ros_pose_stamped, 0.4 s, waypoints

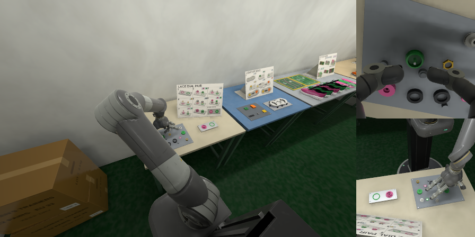R 571 -79 46, 0 0 -100, 5 -100 0, 30, tips 0 -28 158, 30 124 157, 0 25 161, -30 125 157. Camera 11 115 777, 62 -37 -70, -52 -86 0
pose: {position: {x: 0.5710, y: -0.0794, z: 0.0456}, orientation: {x: -1.000, y: -0.027, z: 0.001, w: 0.002}}
gripper: {position: 0.0298}
thumb: {thumb_x: 0.0000, thumb_y: -0.0278, thumb_z: 0.1576}
index: {index_x: 0.0303, index_y: 0.1244, index_z: 0.1569}
middle: {middle_x: 0.0000, middle_y: 0.0253, middle_z: 0.1606}
ring: {ring_x: -0.0303, ring_y: 0.1250, ring_z: 0.1566}

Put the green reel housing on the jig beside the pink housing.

pose: {position: {x: 0.5706, y: -0.0788, z: 0.0167}, orientation: {x: -1.000, y: -0.027, z: -0.001, w: 0.002}}
thumb: {thumb_x: 0.0000, thumb_y: -0.0279, thumb_z: 0.1575}
index: {index_x: 0.0303, index_y: 0.1239, index_z: 0.1576}
middle: {middle_x: 0.0000, middle_y: 0.0254, middle_z: 0.1605}
ring: {ring_x: -0.0303, ring_y: 0.1243, ring_z: 0.1564}
